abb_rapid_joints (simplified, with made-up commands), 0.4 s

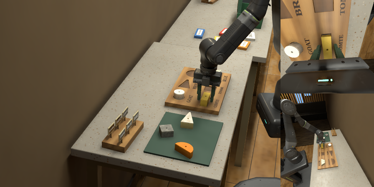R joints -13 31 110 0 40 -59, 433 20 42, -1 0 -100, -95 31 0, 44. Torso joints 449. Base. Camera 757 1748 991, -2 -88 -48, -100 1 3
MoveAbsJ [-13.2,30.7,109.6,-0.2,40.0,-58.7], v10, fine, tool0;
g_MoveTo 43.8;
Set_torso [449.1];
Set_base [0.0,0.0,0.0];

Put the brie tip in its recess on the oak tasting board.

MoveAbsJ [-14.1,26.4,107.2,-0.1,46.5,-57.8], v100, fine, tool0;
g_MoveTo 56.8;
